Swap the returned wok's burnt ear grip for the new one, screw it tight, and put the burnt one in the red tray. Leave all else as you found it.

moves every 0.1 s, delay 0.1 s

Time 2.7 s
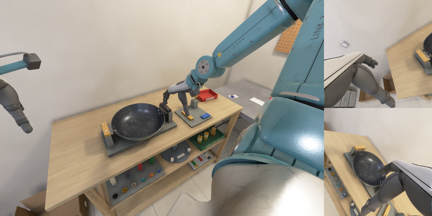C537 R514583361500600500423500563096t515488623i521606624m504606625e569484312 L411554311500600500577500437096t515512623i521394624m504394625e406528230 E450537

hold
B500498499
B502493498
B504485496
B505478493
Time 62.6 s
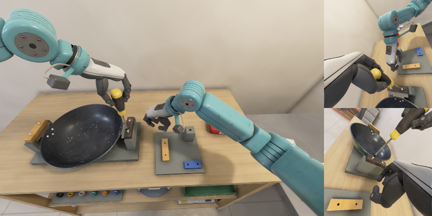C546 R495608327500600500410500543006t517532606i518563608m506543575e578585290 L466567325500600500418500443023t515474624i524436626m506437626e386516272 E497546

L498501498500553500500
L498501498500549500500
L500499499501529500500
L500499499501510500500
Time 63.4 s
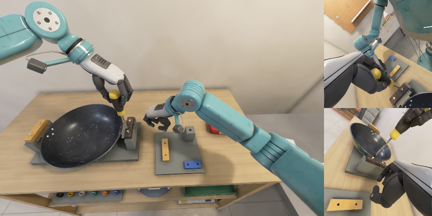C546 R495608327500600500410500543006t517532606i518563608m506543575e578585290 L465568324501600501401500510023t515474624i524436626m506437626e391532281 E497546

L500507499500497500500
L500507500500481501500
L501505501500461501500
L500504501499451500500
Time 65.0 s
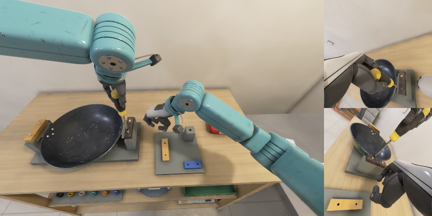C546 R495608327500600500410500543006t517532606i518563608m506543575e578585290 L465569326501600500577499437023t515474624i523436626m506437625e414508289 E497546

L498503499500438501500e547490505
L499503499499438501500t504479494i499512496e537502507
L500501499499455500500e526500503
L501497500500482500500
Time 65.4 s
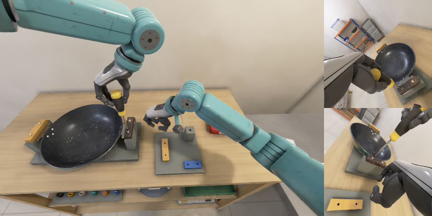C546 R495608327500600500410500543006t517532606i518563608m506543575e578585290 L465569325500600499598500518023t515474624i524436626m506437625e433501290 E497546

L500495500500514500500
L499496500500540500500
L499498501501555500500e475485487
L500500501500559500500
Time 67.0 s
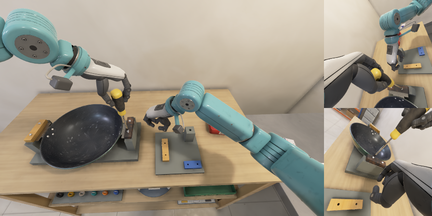C546 R495608327500600500410500543006t517532606i518563608m506543575e578585290 L466567325499600500420500440023t516474624i525436626m506437625e386514271 E497546

L498501498500550500500e509543522
L498501498500553500500
L500500500500536499500
L501499500501515500500
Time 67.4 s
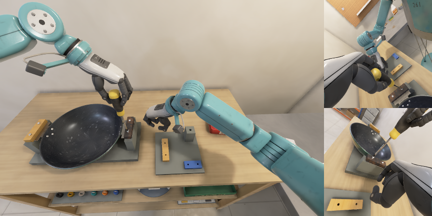C546 R495607327500600500410500543006t517532606i518563608m506543575e578585290 L465567324500600500400500504023t516474624i525436626m506437625e389530279 E497546

hold
hold
hold
L499504501500499500500t502479494
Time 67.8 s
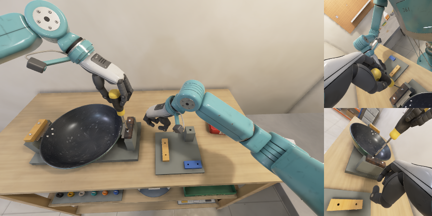C546 R495607327500600500410500543006t517532606i518563608m506543575e578585290 L466567324500600501401500511023t516474624i525436626m506437625e391531281 E497546

L499507500500495500500
L499506501500477501500
L500504501500458501500
L500504501500450500500e483486480
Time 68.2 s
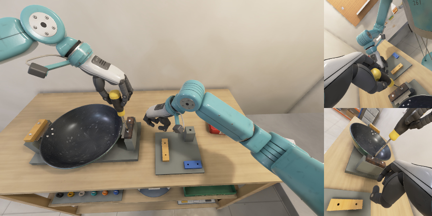C546 R495607327500600500410500543006t517532606i518563608m506543575e578585290 L465568324499600501401499489023t516474624i525436626m506437625e389531280 E497546

L501503501500451499500e490481485
L501503501500452499500
L500503501500452500500
L500503501500451500500e511493510
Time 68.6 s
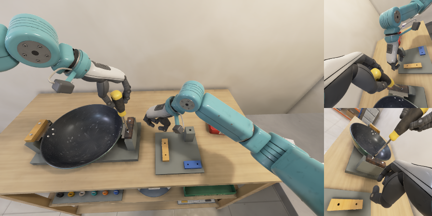C546 R495608327500600500410500543006t517532606i518563608m506543575e578585290 L466569325499600500432500427023t516474624i525436626m506437625e385525274 E497546

L500503501500447500500
L500503502500442500500
L499503502500439500500e543481528
L499503501500438500500e550479527
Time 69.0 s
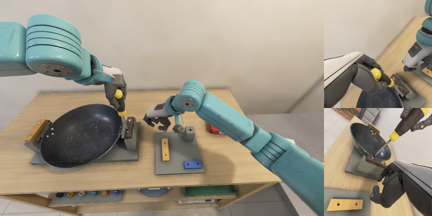C546 R495607327500600500410500543006t517532606i518563608m506543575e578585290 L466569325500600499492499400023t516474624i525436626m506437625e393519280 E497546

L499503500500438501500e555474522
L499504499500439502500e559463512
L498503499500439502500e562457502
L498503500500438501500e555473502
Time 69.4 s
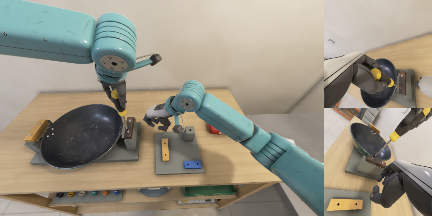C546 R495608327500600500410500543006t517532606i518563608m506543575e578585290 L465569325500600499579499438023t516474624i525436625m506437625e414508289 E497546

L499503500500437501500t502478494i497513496e545492505
L499503499500439501500e536503507
L500500499500458501500
L500496500500485500500
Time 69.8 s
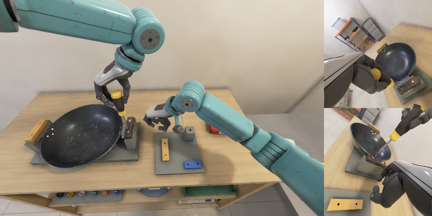C546 R495608327500600500410500543006t517532606i518563608m506543575e578585290 L465569325500600500598500519023t515474624i524436626m506437625e433501290 E497546

L499495500500516500500
L499496500500542500500e485486490
L500498501500556500500e475485487
L501499501500560500500
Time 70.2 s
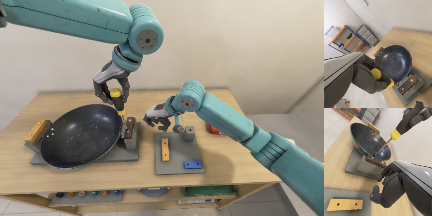C546 R495608327500600500410500543006t517532606i518563608m506543575e578585290 L465568325500600499599500487023t515474625i524436626m506437625e432499288 E497546

L501500501500560500500
L501500500500560500500
L501500500500560500500t503479494i498512496
L501499499500559499500
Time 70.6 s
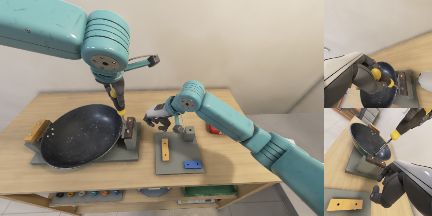C546 R495608327500600500410500543006t517532606i518563608m506543575e578585290 L465568325499600499553500415023t515474625i524436626m506437625e415497283 E497546

L500500499500558499500e447521478
L500500499500558500500
L500500499500554500500
L500500500500549500500
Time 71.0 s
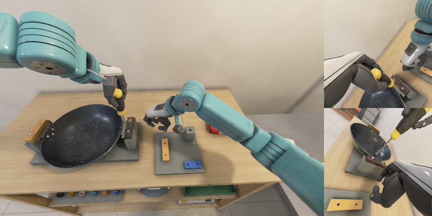C546 R495608327500600500410500543006t517532606i518563608m506543575e578585290 L466568325499600500472500404023t516474625i523436626m506437625e394506274 E497546

L500500500499545499500
L500500500499544499500
L500500500500545500500e495535510
L499500500501547500500e502548518
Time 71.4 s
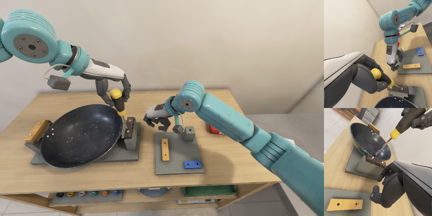C546 R495608327500600500410500543006t517532606i518563608m506543575e578585290 L466568325500600500419500441023t516474625i523436626m506437625e386516271 E497546

L498501499500552500500e512544524
L498501499500551500500
L500499499500532500500
hold
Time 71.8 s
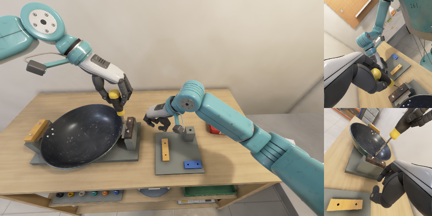C546 R495608327500600500410500543006t517532606i518563608m506543575e578585290 L465568324500600500400500506023t516474625i523436626m506437625e390532280 E497546

hold
L500500500501500500500
hold
hold
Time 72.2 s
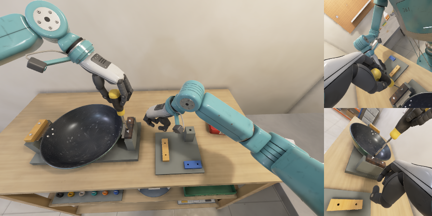C546 R495608327500600500410500543006t517532606i518563608m506543575e578585290 L465567324500600500401500511023t516474625i523436626m506437625e391532282 E497546

L500500501
hold
L500503501
L500507501500498500500
L500507501500482500500t501479494
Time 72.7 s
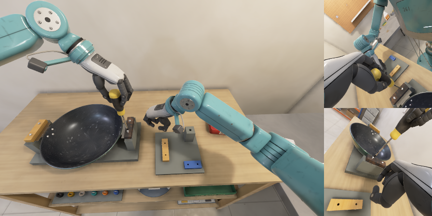C546 R495608327500600500410500543006t517532606i518563608m506543575e578585290 L465568324500600501401500510023t516474625i523436626m506437625e391532282 E497546

L500506501499461501500
L499505500499450501500t502478493i499513496e482485480
L500505500500449500500e486481482
L500505501500450499500
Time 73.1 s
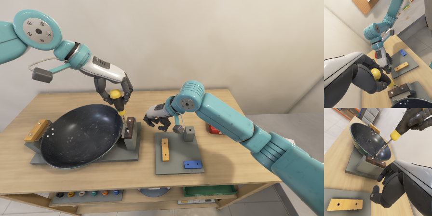C546 R495608327500600500410500543006t517532606i518563608m506543575e578585290 L466568325499600500403499474023t515474624i524436625m506437625e386529276 E497546

L500505501500450499500
L499505501500450500500t503476493i497513496m500509497e509494509
L499505501499448500500t503475492m500510496e519495518
L499505501499443500500e530490525
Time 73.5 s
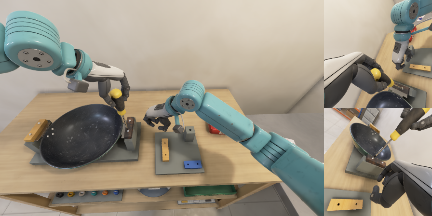C546 R495607327500600500410500543006t517532606i518563608m506543575e578585290 L466568325499600500452500413023t515474624i525436625m506437625e386523275 E497546

L499505501500439500500t503476493e542481528
L499505500500438501500e549479528
L499505500500438501500e555471522
L499506499499438501500e560460512
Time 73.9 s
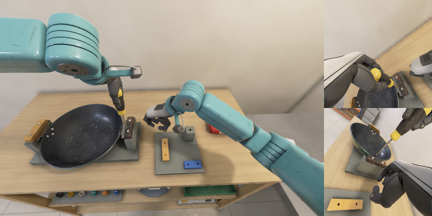C546 R495608327500600500410500543006t517532606i518563608m506543575e578585290 L465568326501600500533499406023t515474624i524436625m507437625e402516286 E497546

L498505499499438501500e562457503
L498505499499438502500t503477493m499509497e559468500
L498505499500438501500e547490505
L499505499500438501500e535506509
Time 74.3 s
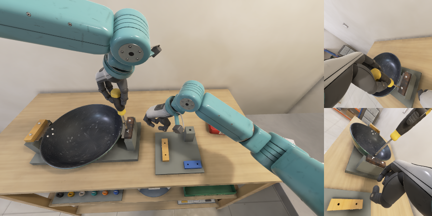C546 R495608327500600500410500543006t517532606i518563608m506543575e578585290 L465568326501600499590499456023t515474624i524437625m507438625e425500288 E497546

L500502499500455500500e525503505
L501498499499482500500
L500497500500514500500e499490494
L499498500500540500500
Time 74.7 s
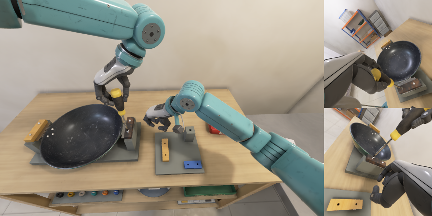C546 R495608327500600500410500543006t517532606i518563608m506543575e578585290 L465568325501600500597500526023t515474624i524436626m506437625e436500290 E497546

L499498500500555500500
L500499501500559500500
L501499501500560500500t504478494i498512496m500508497
L501500501500560500500
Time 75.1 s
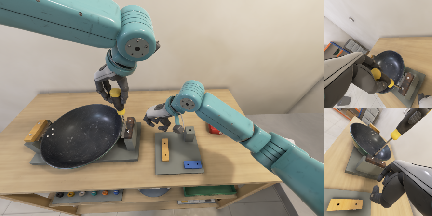C546 R495608327500600500410500543006t517532606i518563608m506543575e578585290 L465568325500600499591500458023t515474624i524436626m506437626e426496285 E497546

L501500500500560500500
L501500500500560500500t502479494e446514480
L501500499500559500500
L500499499500558499500e452523478
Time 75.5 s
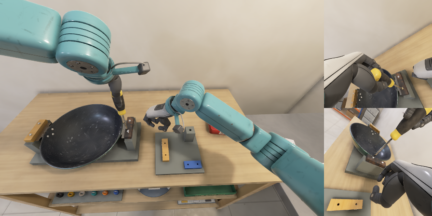C546 R495608327500600500410500543006t517532606i518563608m506543575e578585290 L466568325499600499525500403023t516474624i524436626m506437626e405499278 E497546

L500499500500554499500
L499500500500549499500
L500501500500545500500
L500500500500544500500
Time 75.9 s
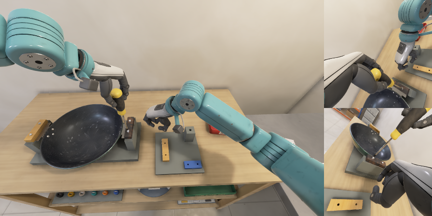C546 R495608327500600500410500543006t517532606i518563608m506543575e578585290 L466567325499600500449500414023t516474624i524436626m506437626e389509271 E497546

L500500500500545500500e493537510
Re501500500 L499500500500546500500e500549519
L498501500500552500500e511547525
L499500499500552500500
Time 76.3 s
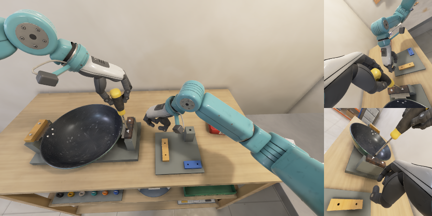C546 R495608327500600500410500543006t517532606i518563608m506543575e578585290 L466567325499600500408500462023t516474624i524436626m506437626e386524275 E497546

L500500499500534499500
L501499499
hold
hold
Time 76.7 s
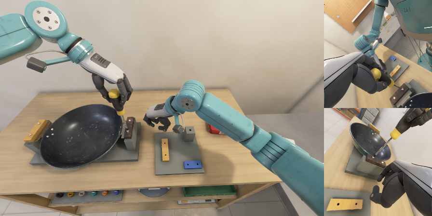C546 R495608327500600500410500543006t517532606i518563608m506543575e578585290 L465567324501600500401501510023t516474624i524436626m506437626e391532281 E497546

L500501501
L500504501
L499507501500496501500
L499506500500477501500
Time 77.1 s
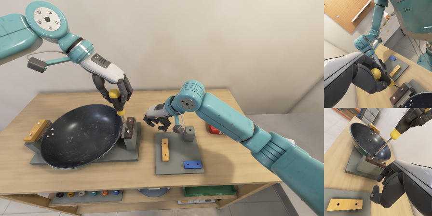C546 R495608327500600500410500543006t517532606i518563608m506543575e578585290 L465568325501600500400501510023t516474624i524436626m506437626e391532282 E497546

L500504500500458501500e480487479
L500503500500450500500
L500503500500451500500
L500503501500452500500
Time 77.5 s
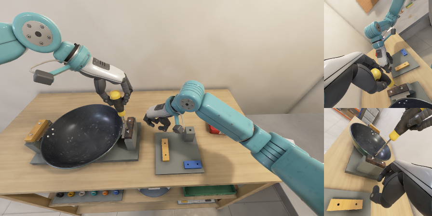C546 R495608327500600500410500543006t517532606i518563608m506543575e578585290 L465569325499600500407499462023t516474624i524436626m506437625e386528276 E497546

L500503501500452500500
L500503500500451500500e512492510
L500503501500447500500
L500503502500442500500
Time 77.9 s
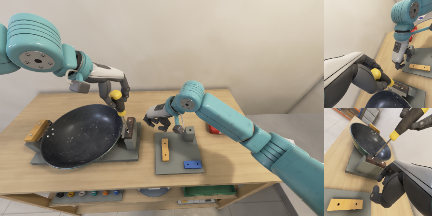C546 R495608327500600500410500543006t517532606i518563608m506543575e578585290 L465569325499600500445499416023t516474624i524436625m506437625e387522275 E497546

L500503501500439500500e543480528
L499503500500438501500e551480528
L499503500500438502500e557475523
L499504500500438502500e560462512
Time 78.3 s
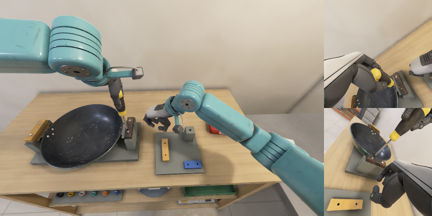C546 R495608327500600500410500543006t517532606i518563608m506543575e578585290 L465569325501600499535499406023t516474624i524436625m506437625e402515286 E497546

L498503500500438501500e563455501
L498503500500437501500e555474502
L499503500500437501500e545494506
L499503499500438501500e536503507
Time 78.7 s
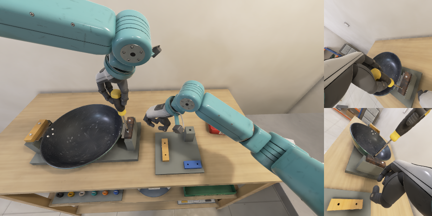C546 R495608327500600500410500543006t517532606i518563608m506543575e578585290 L465569326501600500595499469023t516474624i524436625m506437625e426501289 E497546

L499502499500445501500e527505506
L500503498499453501500e529495498
L500503499499458500500e540482489
L501498501501472500500e533483488
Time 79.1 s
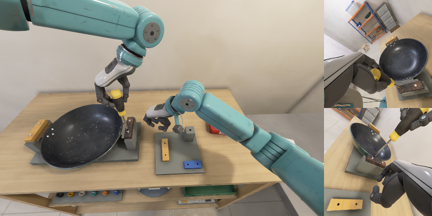C546 R495608327500600500410500543006t517532606i518563608m506543575e578585290 L465569325500600499592500539023t516474624i524436625m506437625e439501290 E497546

L501494502501491500500t503478493m499509496
L499493501500517500500e493496498
L499494501500541500500e480495498
L499497503501554500500t503477493i498513496
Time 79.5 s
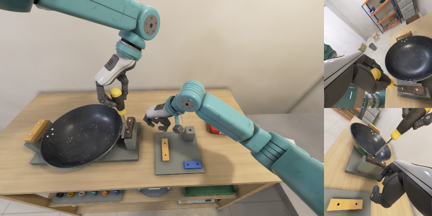C546 R495608327500600500410500543006t517532606i518563608m506543575e578585290 L465568325500600499578500563023t516474624i524436626m506437625e446496287 E497546

L500499505500558500500
L500499506500558500500e466495494
L500499507500557500500e455504498
L499499509500557500500
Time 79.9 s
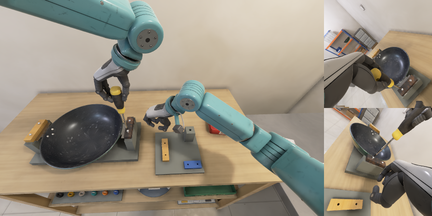C546 R495608327500600500410500543006t517532606i518563608m506543575e578585290 L465567327500600499598500480023t516474624i524436626m506437625e434492284 E497546

L500500510500557500500
L501500510500557499500
L500500510500557499500e448513485
L499500510500557500500e450518484
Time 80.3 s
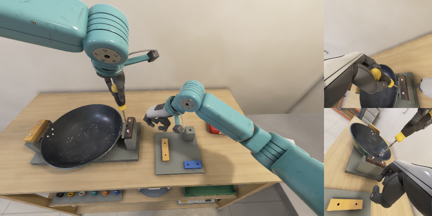C546 R495608327500600500410500543006t517532606i518563608m506543575e578585290 L465567331500600499551499414023t516474624i524436626m506437625e414495281 E497546

L499500510500557500500e454523485
L500500510500553499500e463525489
L499500509501547499500e473524493
L499500508500544499500e482525499
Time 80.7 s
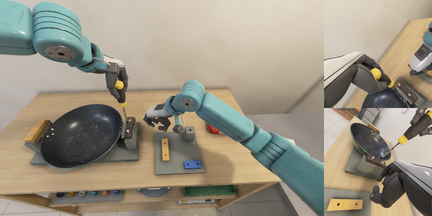C546 R495608327500600500410500543006t517532606i518563608m506543575e578585290 L465567334499600499481499402023t516474624i524436626m506437625e396504275 E497546

L500501507500543500500e489531507
L500501507500543500500e493543514
Re500499500 L500502506500545500500t502478493e501550520
L499503505500549500500e513544524
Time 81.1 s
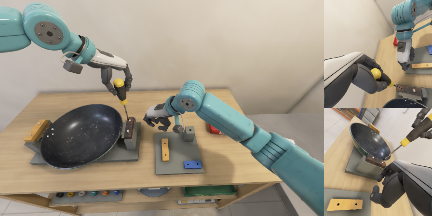C546 R495608327500600500410500543006t517532606i518563608m506543575e578585290 L465567337499600500422499438023t516474624i524436626m506437625e391517277 E497546

L500503504500554500500e526528526
L501502503501557500500e538516529
L502500501501551499500
L501501500500530500500
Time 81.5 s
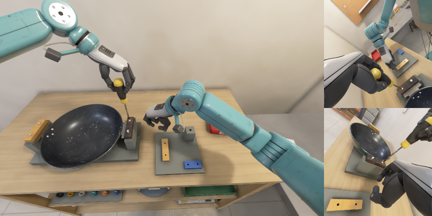C546 R495607327500600500410500543006t517532606i518563608m506543575e578584290 L465568339500600500400500498023t516474624i524436626m506437625e400531288 E497546

L500500501500511501500
hold
hold
L499501498
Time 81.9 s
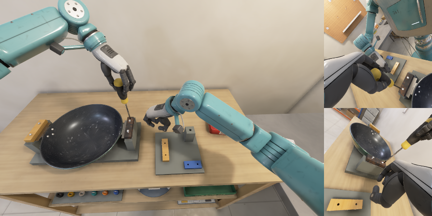C546 R495608327500600500410500543006t517532606i518563608m506543575e578585290 L465568339501600500406501535023t516474624i524436626m506437625e407532292 E497546

L497501497
L497501498
L499502500
L500505500500499500500
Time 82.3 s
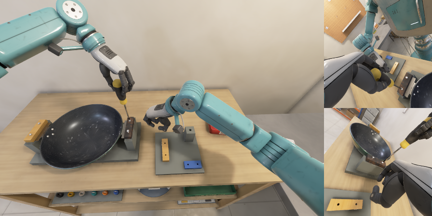C546 R495608327500600500410500543006t517532606i518563608m506543575e578585290 L464568338500600500406500535023t516474624i524436626m506437625e406532292 E497546

L501506500500495500500
L501504500501476500500e479498489
L500503501500456501500e465494478
L500503501500447500500
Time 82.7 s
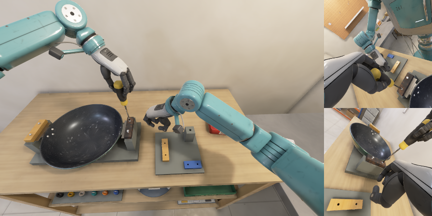C546 R495608327500600500410500543006t517532606i518563608m506543575e578585290 L465570338500600500404500529023t516474624i524436626m506437625e402532290 E497546

L501502501500446500500t501477493e472480475
Re498501498 L501502501500449499500t502476493
L500502500500452499500t502476493
L500502501500453500500t502477493m500510496e499476492
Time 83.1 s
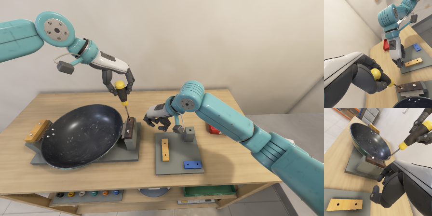C546 R495608327500600500410500543006t517532606i518563608m506543575e578585290 L465570339499600500410499456023t515474624i524436626m506437625e391526280 E497546

L500502502500453500500e508473498
L500502501500453500500e517473504
L499502501500449501500
L499502501500445501500
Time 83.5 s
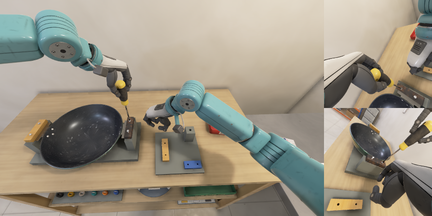C546 R495608327500600500410500543006t517532606i518563608m506543575e577585290 L465570339500600499465499406023t515474624i524436626m506437625e394515279 E497546

L499502502501442501500e543483520
L499502501501441501500
L498502500500441501500e552492520
L498502500499441501500
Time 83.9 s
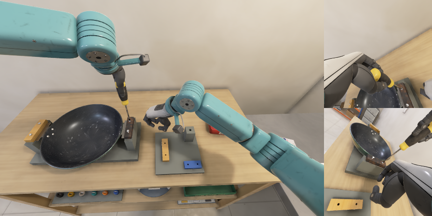C546 R495608327500600500410500543006t517532606i518563608m506543575e577585290 L465570340500600500544500410023t515474624i524436626m506437625e410508287 E497546

L499502499500441501500
L500502498500442501500e547506513
L500502498499442501500e545504508
L500502498499443501500e543504505
